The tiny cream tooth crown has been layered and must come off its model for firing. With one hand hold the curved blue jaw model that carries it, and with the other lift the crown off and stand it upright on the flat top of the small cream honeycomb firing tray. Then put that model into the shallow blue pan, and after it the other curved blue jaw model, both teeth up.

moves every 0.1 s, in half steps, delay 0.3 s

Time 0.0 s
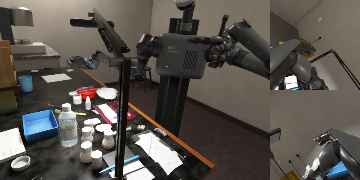C522 R430553457543500410415467459096t517487622i529606624m506607625r482607621e505583551 L549511378405502467468479592096t517513622i529394624m506393625r482393621e667540426

hold
Rm500498500
Rm500481499r501490501
Rm500456486r504458495
Ri500499500m500444464r505437468
Rm500458457r504448448
Rm500481468r501476454
Rr500496476
Rm500498494r500500492
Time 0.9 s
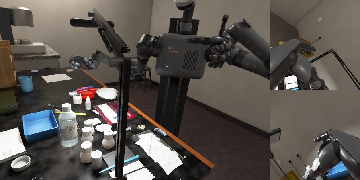C522 R430553457543500410415467459076t517487622i529605624m506554601r487552604e505583551 L549511378405502467468479592096t517513622i529394624m506393625r482393621e667540426

Rm500500496
Lm500502500
Lm500519499r501511502
Lm500544486r504542495
Li500501500m500555464r505563468
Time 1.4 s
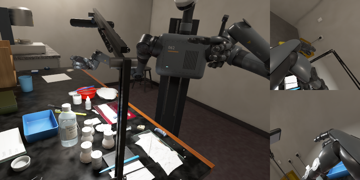C522 R430553457543500410415467459071t517487622i529605624m506544576r487540567e505583551 L549511378405502467468479592096t517513622i529394624m506393625r482393621e667540426

Lm500542457r504552450
Lr501525456
Lm500505486
Lm500502493r500501493
Lm500500495r500500495
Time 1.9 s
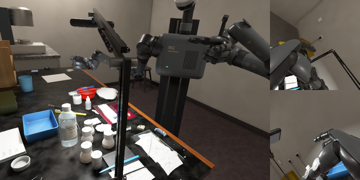C522 R430553457543500410415467459071t517487622i529605624m506544575r487540567e505583551 L549511378405502467468479592072t517513622i529395624m506454586r487459583e667540426

R500496500 L500496500r500499496
R500484500e500484500 L500484500e500484500
R500466500e500466500 L500466500e500466500
R500454500e500456500 L500452500e500454500
R501446501e497454503 L501446501e497452497
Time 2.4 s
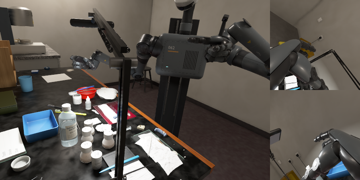C522 R430552456543500410415467459071t517487622i529605624m506544575r487540567e505583551 L549511378405502467468479592071t517513622i529395624m506456575r487460567e666540426

R500450500e497456503 L500452500e499456499
R500456500e499458501 L500456500e500458500
R500462500e501460499 L500460500e500460500
R500460500e501460499 L500458500e500458500
R500460500e501458499 L500460500e500458500
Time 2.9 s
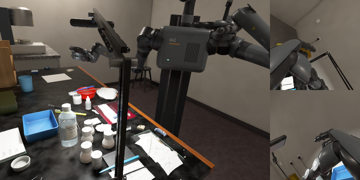C522 R430539457543500410415467459071t517487622i529605624m506544575r487540567e504572552 L549498378405502467468479592071t517513622i529395624m506456575r487460567e666529425

R500462500e501458499 L500462500e501460501
R500470500e506460497 L500470500e502464504
R500484500 L500484500e503478503
hold
hold
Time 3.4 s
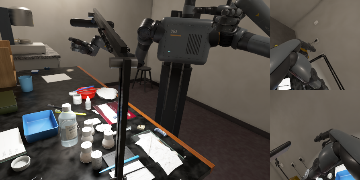C522 R430529457543500410415467459071t517487622i529605624m506544575r487540567e505561551 L549487378405502467468479592071t517513622i529395624m506456575r487460567e666518426

hold
hold
R520510481507498504500t500502500i499496501e501488514 L494524500501504490500t500498500i499504501
R541526459514496505500t500507502i499488502e498476528 L486550501501510479500t500493502i499512502
R556536443521494506500t500512502i498484501e494470530 L483564498500512473500t500488502i499516499
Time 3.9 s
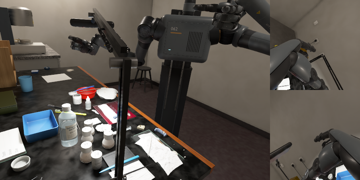C522 R430528456543500410415467459071t517487622i529605624m506544575r487540567e505558551 L549486378405502467468479592071t517513622i529395624m506456575r487460567e667515426

R562542432524492509500t500514501i499487500e484468529 L481568496500514470500t500486501i499513496
R565544429524492509500i499489500e473464529 L480570501502516469500i499511490
R565546429527494509500t500505499i499488500e456458530 L480572501500516470500t500495499i499511486
R567546428527494509500t500505499i499488500e440450526 L482572502500516470500t500497496i499511489
R562544432526494507500t500509500i499488500e419436520 L485572502500516473500t500493491i499510494
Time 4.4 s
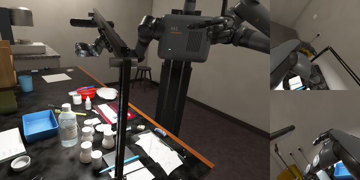C522 R442536443548517414419470449049t517501625i527588625m506544575r487540567e504553557 L545502378405522477473485595048t517499625i527413622m506456575r487460567e667514426

R556540443523496508500t500511500i500495500e409424514 L487564502500516476500t500489484i499510498
R553534454519496509500t500509500i500495500e436462495 L489556503501514479500t500490486i499506499
R554532460517494508500t500508500i500497500e479520475 L492554506499514480500t500491492i500505500
R559538457520496508500t500509500e501556460 L495564509499516477500t500490498
R570546453523496508500t500501499i500496499m500500499e507562452 L496574507499518475500t500495500
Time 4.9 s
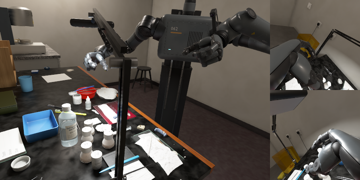C522 R459549426551539423425477438030t517512624i526573625m506544575r487540567e486538563 L541521379411545490484491598027t517487612i526430609m506456575r487460567e666514425

R577550454524494509500t501511498i499487497m500500497r500500498e509562449 L499580507499520475500t500497500
R581552460526492510500t500503500i500501500m500499500r500500499e512558449 L502582510499520475500t500498500
R585554470526492510500t500507499i500496499m500499500e518552451 L505582513498522476500t500497500
R587554477526494510500t499499501i500507502m500500501r500500501e519546455 L506582514498522476500t500499499i500502499
R589554487524494509500i500504501e520538458 L511582515498522476500t500497498i500504498m500500498r500500498
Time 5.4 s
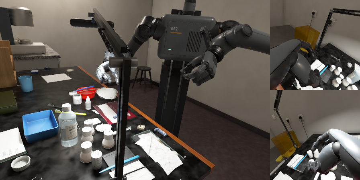C522 R478561415552557436430485430015t517523623i525563623m506544574r487540566e484549552 L540541381423563503499494600016t517478608i526433609m506456575r487460567e664514424

R589554492524492509500e520532464 L513584515499524477500t500498500i500499500m500501500r500500499
R590556496526492507500 L518586516499524477500i500498501m500500501r500500501
R589556501526492507500 L520584516499524477500m500500501r500500501
R588562502524492509500 L523586516498524476500
R581566501524492509500 L522586515496524478500
